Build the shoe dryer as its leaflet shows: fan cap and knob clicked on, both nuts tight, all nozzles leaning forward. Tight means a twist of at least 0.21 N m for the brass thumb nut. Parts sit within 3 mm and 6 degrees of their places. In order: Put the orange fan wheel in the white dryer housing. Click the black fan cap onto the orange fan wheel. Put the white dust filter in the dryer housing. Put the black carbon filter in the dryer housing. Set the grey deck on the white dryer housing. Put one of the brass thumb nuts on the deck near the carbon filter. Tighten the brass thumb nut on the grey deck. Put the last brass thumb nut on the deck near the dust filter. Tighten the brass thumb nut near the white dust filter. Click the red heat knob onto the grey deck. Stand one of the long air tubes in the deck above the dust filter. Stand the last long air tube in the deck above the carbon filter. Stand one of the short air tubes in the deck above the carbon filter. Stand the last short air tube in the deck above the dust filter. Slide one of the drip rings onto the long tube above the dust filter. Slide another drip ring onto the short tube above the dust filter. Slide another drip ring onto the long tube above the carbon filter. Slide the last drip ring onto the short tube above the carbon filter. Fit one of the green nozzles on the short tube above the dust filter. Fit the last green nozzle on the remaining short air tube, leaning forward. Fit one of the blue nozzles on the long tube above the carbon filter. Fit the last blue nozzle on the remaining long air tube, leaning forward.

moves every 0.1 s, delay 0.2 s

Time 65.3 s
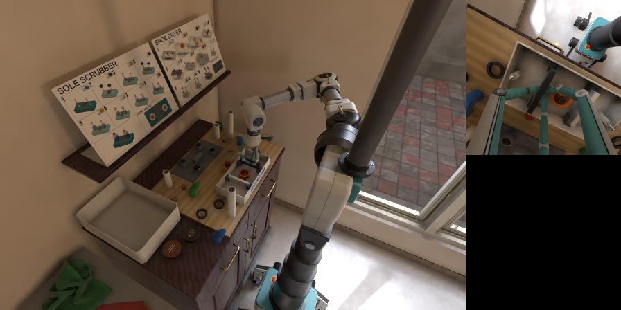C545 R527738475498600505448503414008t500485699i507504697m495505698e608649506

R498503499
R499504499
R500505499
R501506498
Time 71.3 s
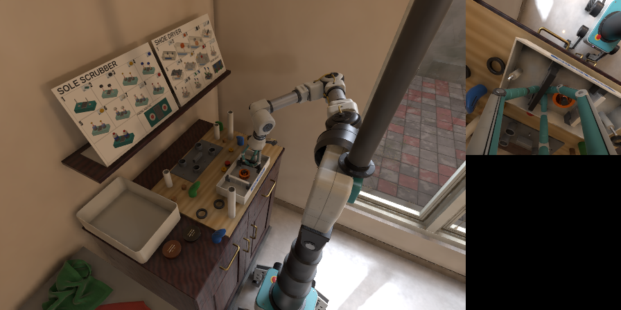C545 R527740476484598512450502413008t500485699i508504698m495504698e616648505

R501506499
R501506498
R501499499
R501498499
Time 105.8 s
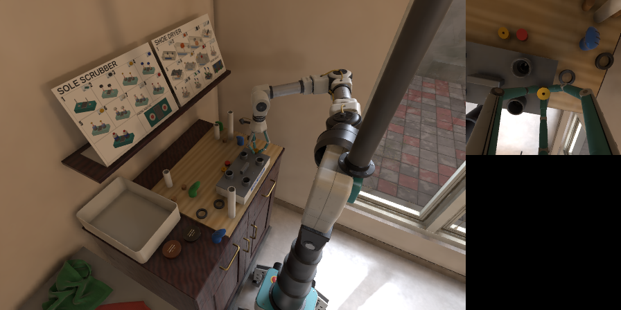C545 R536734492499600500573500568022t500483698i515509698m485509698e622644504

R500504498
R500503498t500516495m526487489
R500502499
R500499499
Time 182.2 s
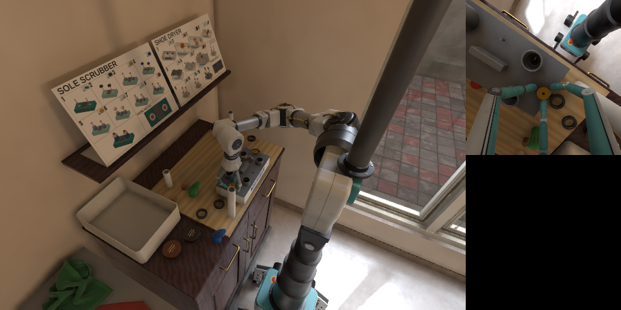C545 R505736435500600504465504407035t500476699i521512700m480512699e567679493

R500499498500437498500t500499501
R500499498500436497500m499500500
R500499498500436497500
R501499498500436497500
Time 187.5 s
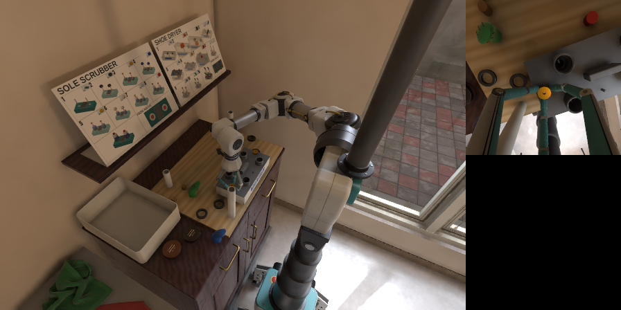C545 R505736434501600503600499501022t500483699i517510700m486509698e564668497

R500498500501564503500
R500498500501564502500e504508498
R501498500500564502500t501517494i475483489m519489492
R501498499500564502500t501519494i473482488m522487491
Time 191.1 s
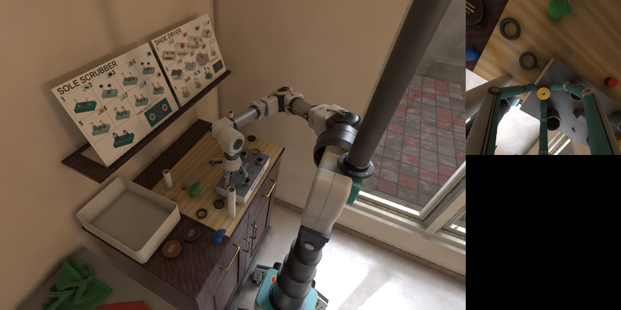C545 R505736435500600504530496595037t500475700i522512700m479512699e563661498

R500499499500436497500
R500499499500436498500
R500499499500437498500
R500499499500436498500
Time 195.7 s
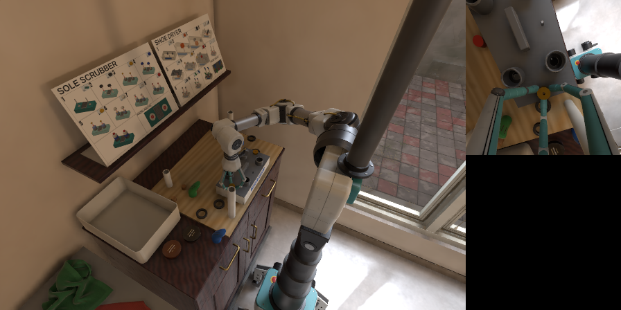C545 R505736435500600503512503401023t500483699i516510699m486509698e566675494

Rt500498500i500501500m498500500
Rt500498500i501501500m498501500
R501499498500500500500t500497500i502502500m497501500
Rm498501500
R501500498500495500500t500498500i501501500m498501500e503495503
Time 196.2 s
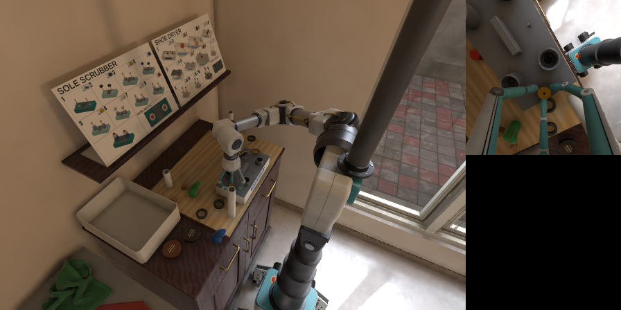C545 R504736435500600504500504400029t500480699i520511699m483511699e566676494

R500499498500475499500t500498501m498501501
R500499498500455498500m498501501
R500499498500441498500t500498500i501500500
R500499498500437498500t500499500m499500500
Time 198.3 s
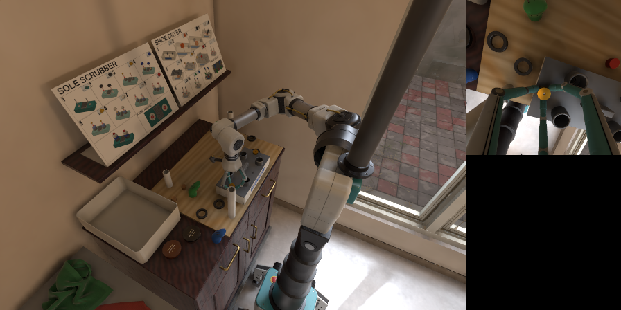C545 R505736434500600504564497577023t500483699i517509699m484508699e563663498

R500498499500535501500i470484487m528486488
R500498499500546502500t500521492i469484486
R500498499501548502500m529485487
R500498499501543502500
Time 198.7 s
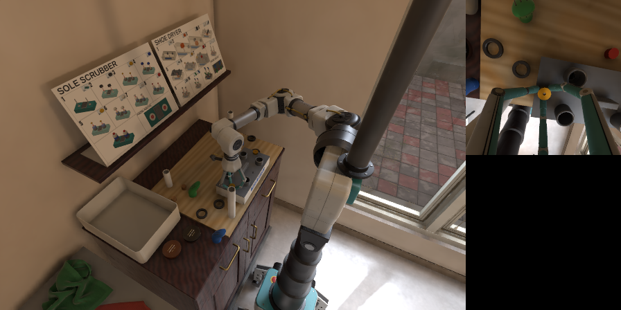C545 R505736434501600504582497557022t500484698i517509699m485508699e563664498

R500498499500538502500
R501498499500534502500
R501498499500533501500
R500498499501533501500
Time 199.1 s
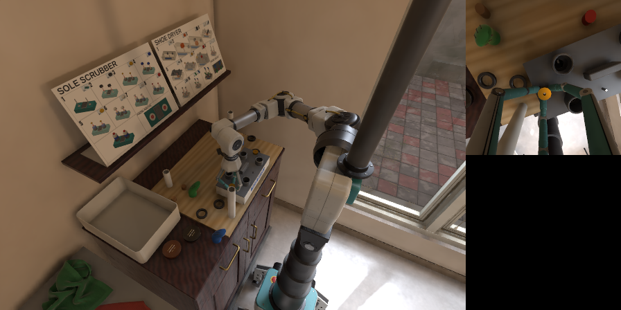C545 R504736435500600504599499512022t500484698i517509699m485509698e564666497

R500498499501533501500i467485485m529485487
R501498499500532502500
R501498499500532502500t500520493i466489486m527481487
R501498499500533501500i464491486m526478487
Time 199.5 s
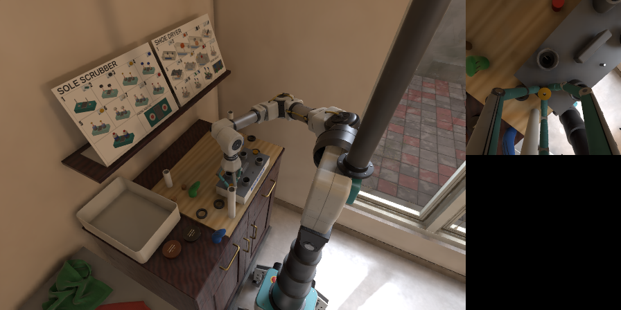C545 R504736435501600504596501471022t500485698i518507699m486511698e564669496

R501498498501533501500i464493486m525476487
R500498498501533501500i463494486
R500498498501531501500i463494486m524475487e502502500
R500498498500524501500i463495486m523474487
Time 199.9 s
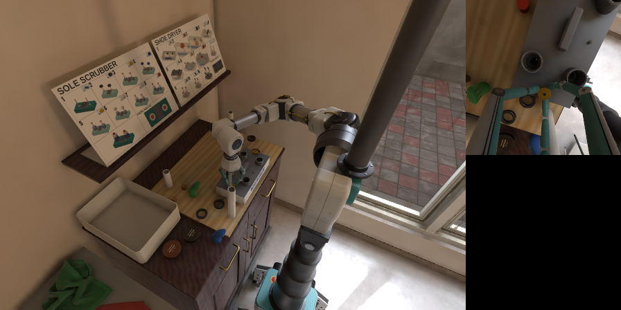C545 R504736435500600504576502435022t500485698i518505699m488513698e565671496

R500498498500517501500
R500499498500496500500i463495486m522473487
hold
Ri463495486m521472487
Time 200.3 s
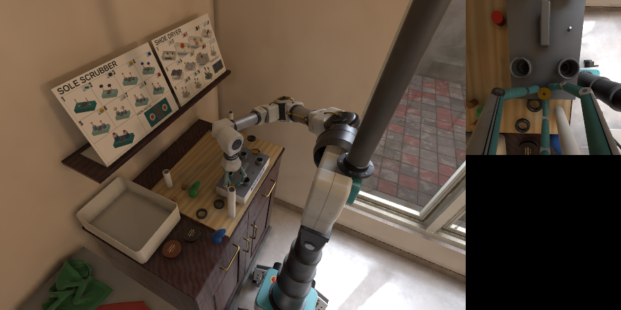C545 R504736435500600504552503414022t500484698i518507699m488513698e565672496

hold
hold
R500499499500504500500
R500499499501508500500t501520493i465490486
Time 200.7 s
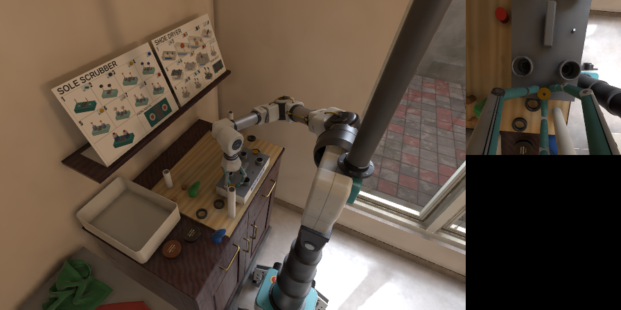C545 R505736435501600504559503420022t500484698i515510699m486510699e565671496

R500499499501511501500
R500499499501511501500
R500499499500509501500
R500499499500507500500
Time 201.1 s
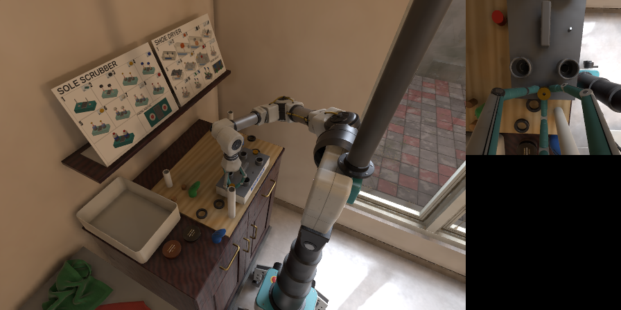C545 R505736435501600504552503415022t500484698i515510699m486510699e565672495

R500499499500498500500
hold
Rt501520493i466490485m523473486
hold
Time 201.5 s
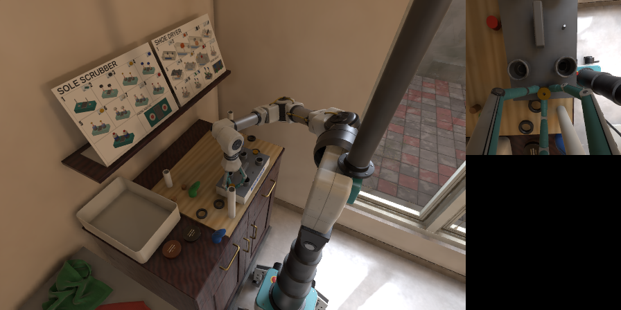C545 R505736435501600504548503412022t500484698i515510699m486510699e565672495

hold
Rt500511497i481494494m514486494
Rt500501500i498499500m502499500
Rt500499500i501501500m500501500
Rt500499500m499500500
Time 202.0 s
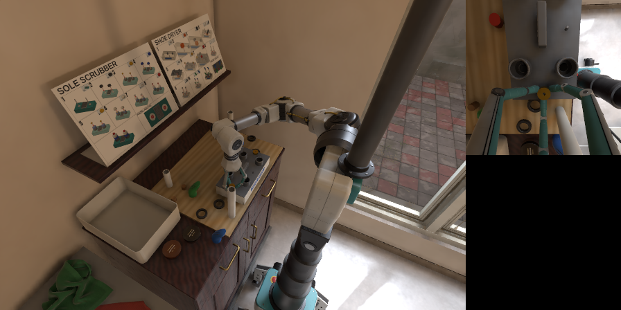C545 R505736435500600504551503414024t500483698i516511699m484510699e565672495

Rt500498500i500501500m498500500
Rt500497500i501501500m498500500
Ri502502500m497501500
Rm497501499
R501499498i500501500
Rt500498500i501500500m499500500
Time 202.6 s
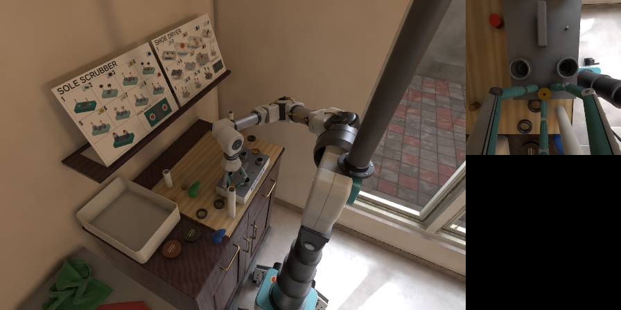C545 R504736435500600504550503414032t500479698i520513699m481512699e565672495

Rt500497501i501499500m499500501
Rt500497501m499500501
Ri501500500
Rt500499500i501500500
Rt500499500
hold
R500495499t500498500i502501500m498501500
R500487499t500498500
R499477504500498500500
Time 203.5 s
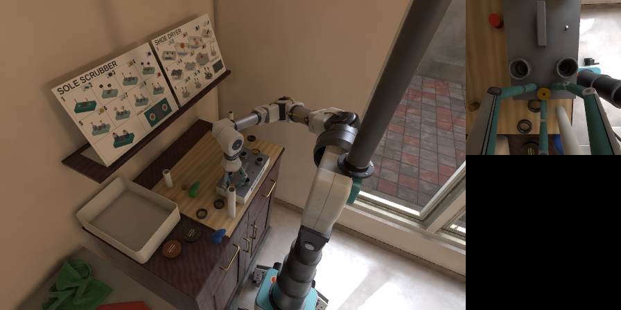C545 R505736435500600504550503414037t500475699i521513699m479513699e565672495

R498469515500495500500
R497469531499491500500
R494477548499486500500
R493489560498483500500
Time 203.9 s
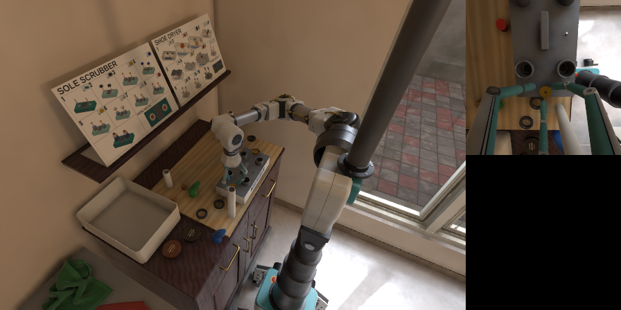C545 R504730437500600504553503415041t500473699i523514699m477514699e566669497

R492498565498481500500
R493507565499481500500
R493516562499480500500
R494523557500481500500
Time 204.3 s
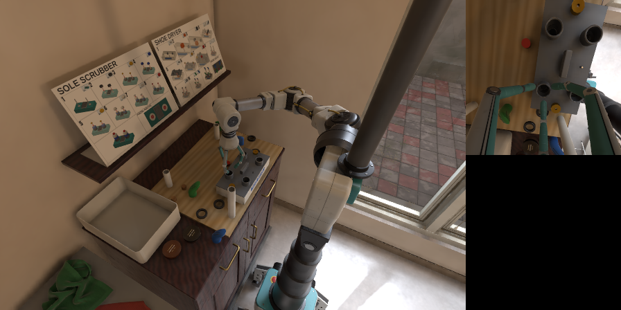C545 R501725460500600501570501429041t500473699i523514699m477514699e579661503

R496528550500483500500
R498529541501485500500
R500529530501489500500
R501525519501493501500
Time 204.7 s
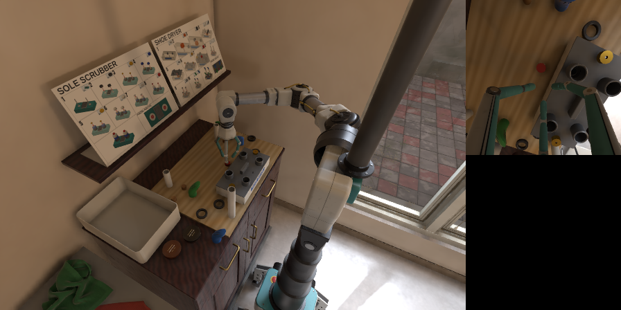C545 R499733481501600500584499446041t500473699i523514699m477514699e585662504

R500519509501496501500
R501512503
R500505499
hold
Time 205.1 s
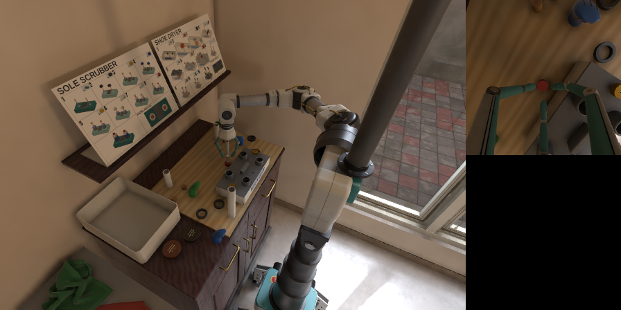C545 R499742488500600500589500454041t500473699i523514699m477514699e586663504

hold
hold
R500506498
R499513498499500500500
R499518498
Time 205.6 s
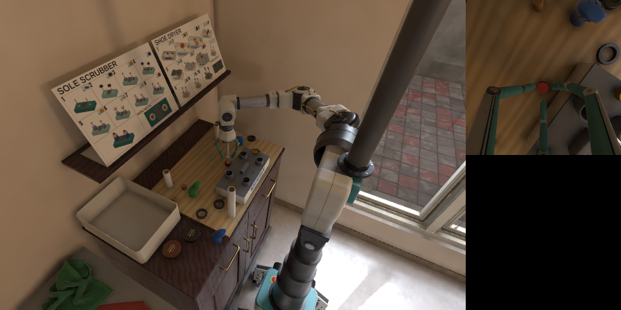C545 R499744488500600501589500454041t500473699i523514699m477514699e586664503

R500517499t500503500i498499500m502498500
R501514499t500508500i493496500m507496500
R501510499t500505500i496497500m504497500
Rt500505500i496497500m504498500
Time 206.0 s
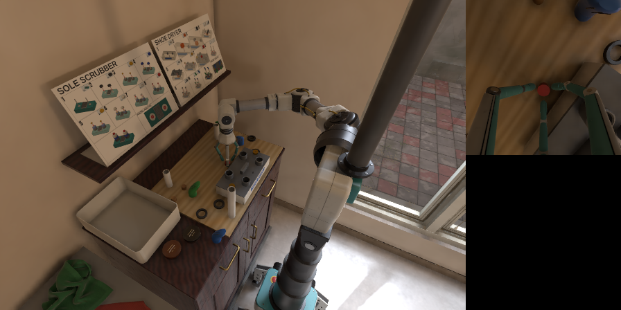C545 R498749488500600499589499455040t500474699i523513699m477513699e586666503

Rt500504499i495497499m505497499
Rt500513496i484491494m516491494
Rt500521492i473485488m527485488
Rt500523491i470483486m530483486
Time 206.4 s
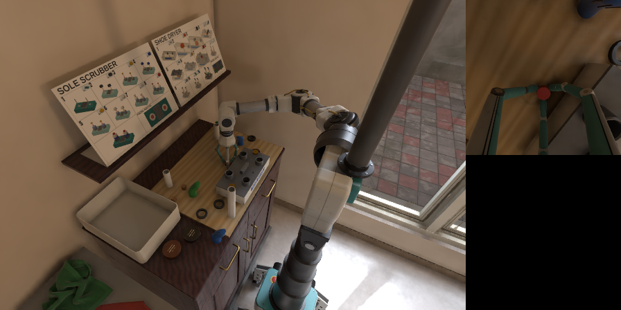C545 R498752488500600500589500454027t500481699i518510699m483510699e586667502

hold
Rm528482487
R500497498
R500489498500499500500
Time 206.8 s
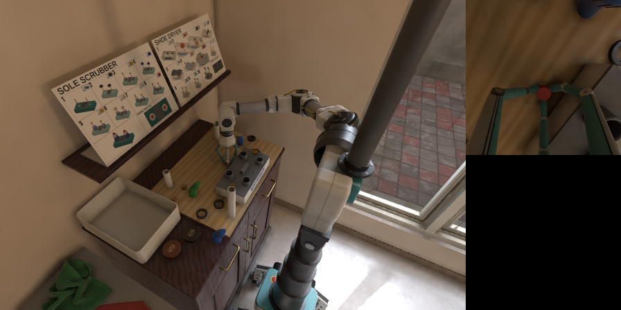C545 R499752488500600500589500454023t500484698i516510699m485510699e586667502

R500477497500498500500
R502460491500492500500
R506448484500484500500
R516447472500476500500
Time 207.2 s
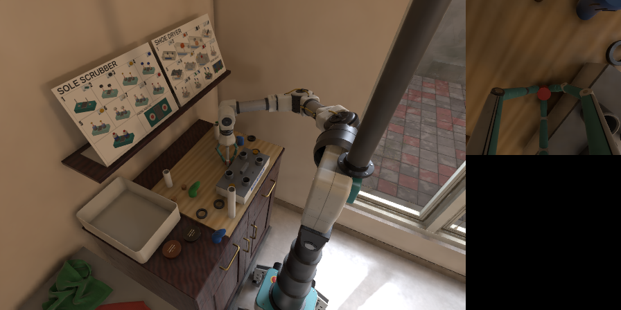C545 R499749488500600500590500455023t500483698i516510699m484510699e586666503

R528454462500470500500
R541465456500467499500e525482506
R548474455500466499500
R552486456500468499500
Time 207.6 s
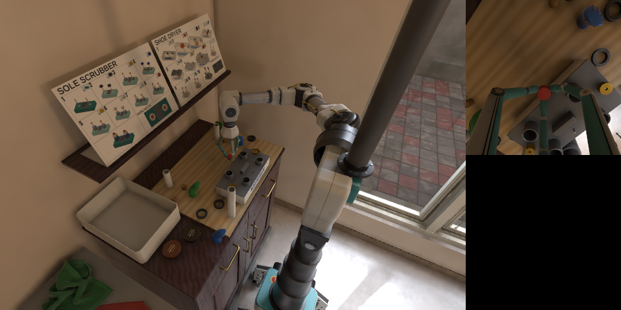C545 R503732479499600500598500480023t500483698i516510699m484510699e589660505

R550495460500470499500
R543504466499475499500
R533511474499480499500
R520514484499488499500
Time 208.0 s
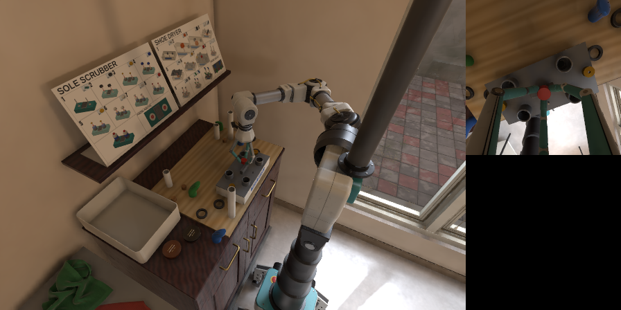C545 R523725463499600501597500525023t500483698i516510699m484510699e601655506

R510513491
R503509496
R501504498500499500500
R500501498
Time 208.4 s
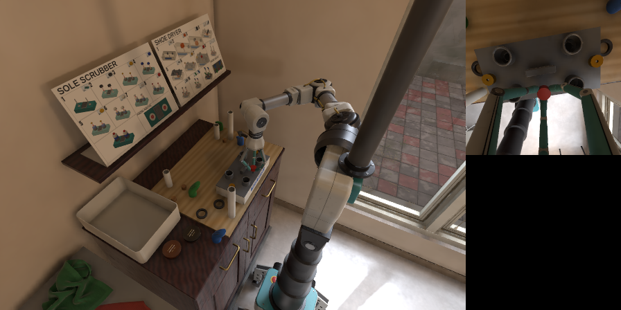C545 R530730457500600500592500539023t500484698i516510699m484510699e604656506

Rt500520493i470483486m529482486
hold
hold
hold
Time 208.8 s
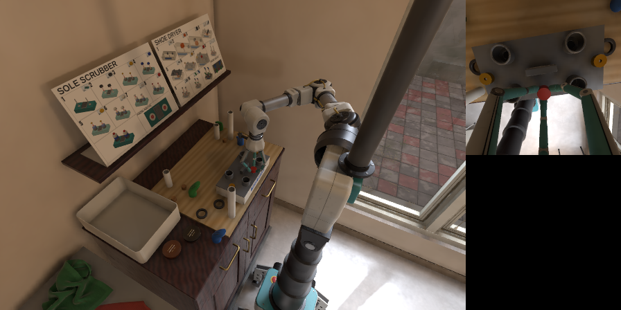C545 R530731457500600500592500539023t500483698i516510699m484510699e604656506

R500501500
R500503500500500499500
R500505500
R500505499
R500505499
R500505499
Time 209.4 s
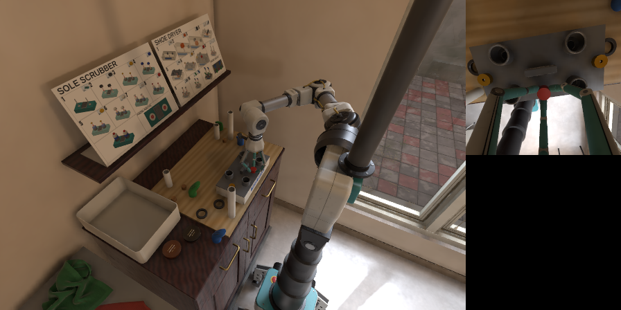C545 R530732458501600500592499539023t500483698i516510699m484510699e603656506

R500505498
R500506498
R501506498
R501505498
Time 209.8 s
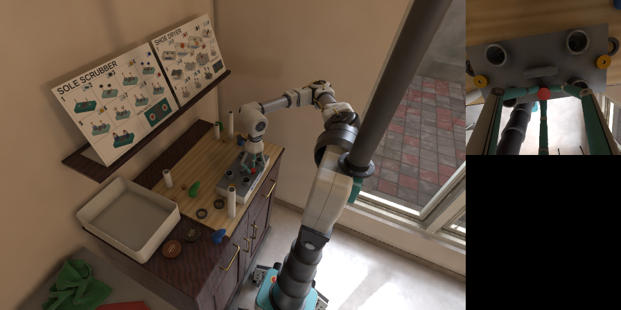C545 R530735458501600500592499539023t500483698i516510699m484510699e603657505

R501503498
hold
R500499499
hold
